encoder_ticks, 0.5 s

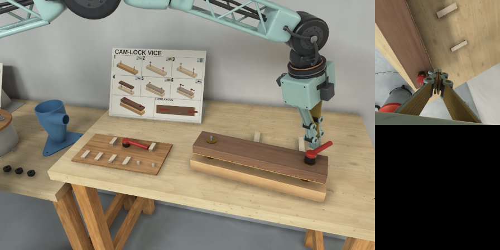R joints -22 73 39 0 53 57, 1129 431 962, 26 9 -96, 55 80 23, 0. Torso joints 242. Camera 975 -331 1490, -25 80 -55, 96 27 -4
1803,2878,2486,2043,2648,2702,0,242

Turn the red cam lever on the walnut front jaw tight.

1858,2839,2587,2068,2579,2447,0,243
